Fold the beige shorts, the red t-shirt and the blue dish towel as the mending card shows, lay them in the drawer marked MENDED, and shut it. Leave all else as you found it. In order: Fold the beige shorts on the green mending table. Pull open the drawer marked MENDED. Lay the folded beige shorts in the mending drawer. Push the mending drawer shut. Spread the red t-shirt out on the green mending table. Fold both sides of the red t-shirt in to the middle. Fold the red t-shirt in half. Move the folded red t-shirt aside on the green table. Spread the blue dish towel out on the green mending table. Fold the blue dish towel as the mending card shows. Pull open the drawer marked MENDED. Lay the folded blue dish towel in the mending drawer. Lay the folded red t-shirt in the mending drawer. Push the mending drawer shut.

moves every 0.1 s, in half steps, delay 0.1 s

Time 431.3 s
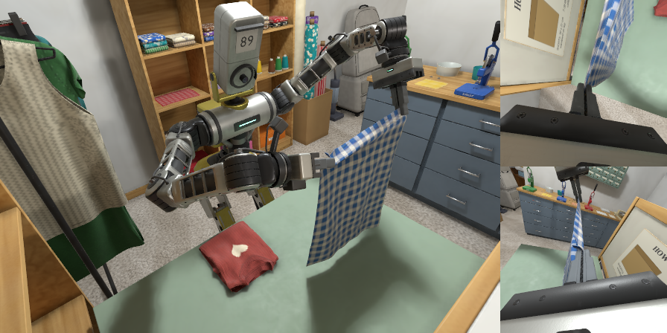C535 R538594378585527545552450431002e439615388 L594589421510584447447549569002e580567517

R478536528502500504500e455518500 L477538530505500503500e507502535
R476540532506500506500 L477540533507500504500e506502532
R474542534506500509500 L476542535507500507500e509504531
R472544534506500509500 L473546535507500507500
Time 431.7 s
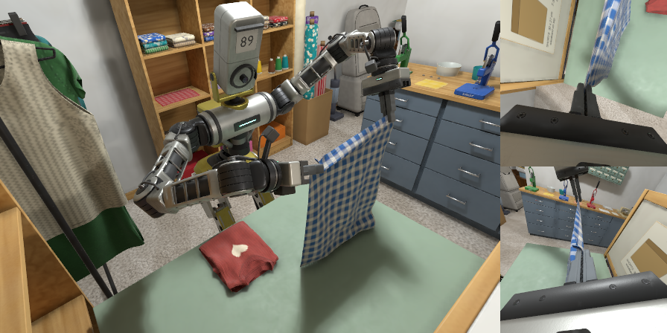C535 R533601384585528545553454429002e430620389 L589597427508586450446546571002e581567524

R472546537505500508500 L472546537508500505500e516518527
R472548537505500508500 L472546537508500505500e520526524
R472546537506502509500 L472546537508500505500
R472544534508500510500 L473544535509502508500
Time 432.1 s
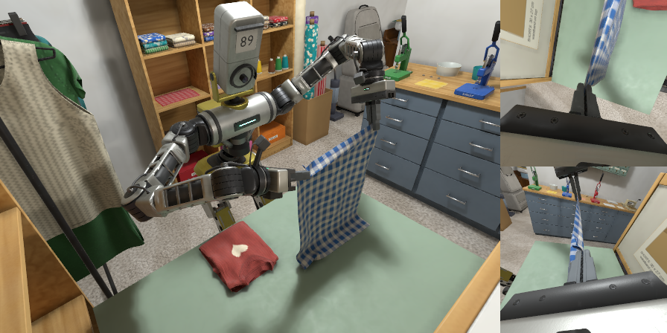C535 R527612393583531546555461427002e418625391 L583608435504589455444539573002e585572532

R472544534508500510500 L473542535509502508500
R474542534508500510500 L473544535510500506500
R473542535508500510500 L473544535510500506500
R473542533509500508500 L474542534509500508500
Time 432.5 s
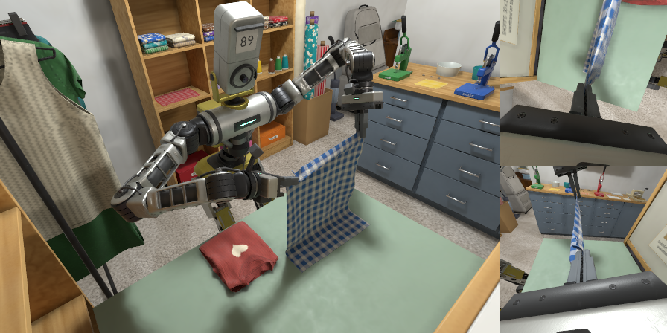C535 R522621399581534547557468424002e412626393 L578617442500592460443533575002e587575535

R474542534509500508500 L477542533511500509500
R476540532508500510500 L477540533512500507500e513522510
R476538532508500510500 L476540532510500506500e514524508
R476538532508500510500 L476538532510500506500
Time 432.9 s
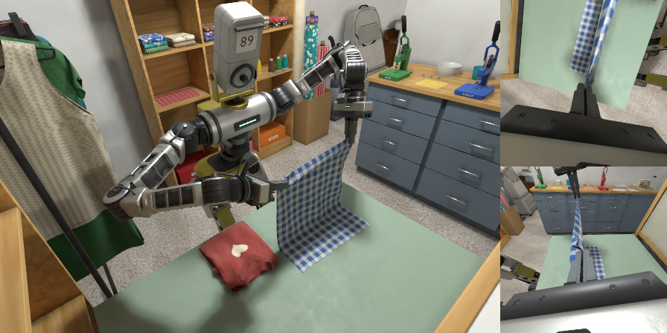C535 R516629406580536549559476422002e405628396 L573625449494594467442524578002e589578538

R477536530508500510500 L476536532509500508500
R475536529507500511500 L478536531511500509500
R477534530507500511500 L479536530511500509500
R478534528508500510500 L479534530512500507500
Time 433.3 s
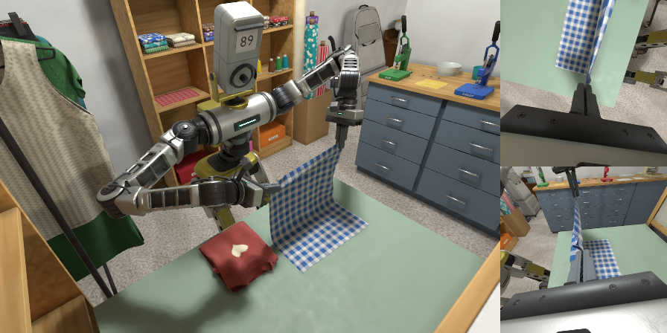C535 R511637413577538551560485421002e399628400 L567634456489596474440515579002e591582540

R480530525508500510500 L480530528510500506500
R486518515 L487518518
R494506506
L500500500
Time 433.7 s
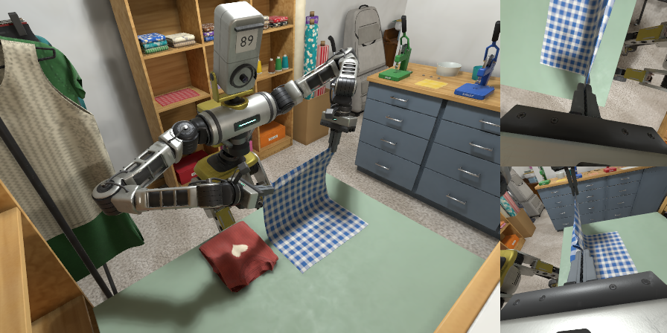C535 R507643418575540553560493420002e395627402 L563640461485597480440507580002e592585542

hold
hold
E502509
E506532
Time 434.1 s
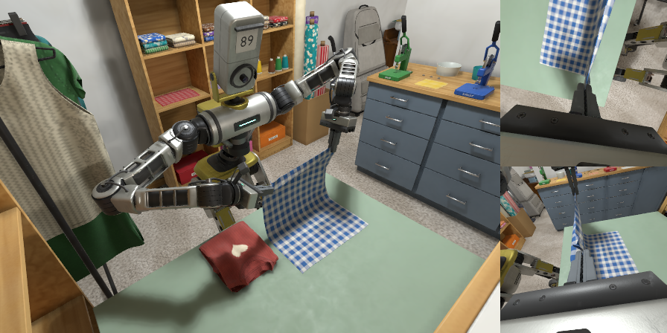C535 R507643418575541553560493420002e395627402 L563640461485597480440507580002e592585542

E512562
E517585
E518588
E514567
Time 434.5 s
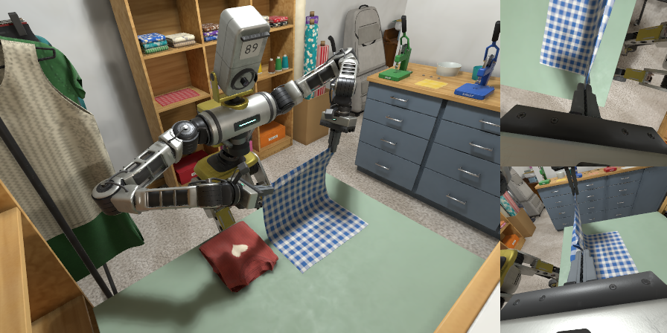C535 R507643418575541553560493420002e395627402 L563640461485597480440507580002e592585542

hold
hold
hold
hold
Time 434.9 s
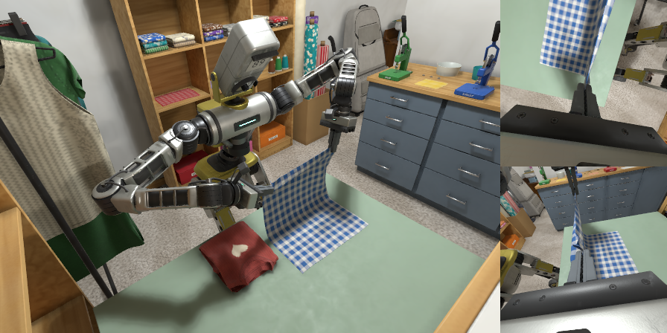C535 R507643418575540553560493420002e395627402 L563640461485597480440507580002e592585542

hold
hold
R501502498502500501500 L502502497502500501500
R509510484504500508500 L510512483506500505500
R517520470509500514500 L520520467511500508500
